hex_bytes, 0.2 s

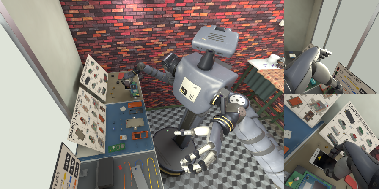R -127 833 933, -15 99 7, -97 -14 -19, 39, tips 15 18 124, 23 71 125, 6 74 125, -10 43 56, -22 41 51. L 123 396 166, -92 38 -7, 7 35 93, 96, tips 15 12 123, 21 -106 124, 4 -106 125, -13 -107 122, -28 -104 102. Base. Camera 1805, 1 72 69, 100 -1 0

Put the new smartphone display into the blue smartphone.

7126428958E288F83ABF3800800800800800800800800800800800800800800800800800800800800800000800800800800800800800800800800800800800800800800800800
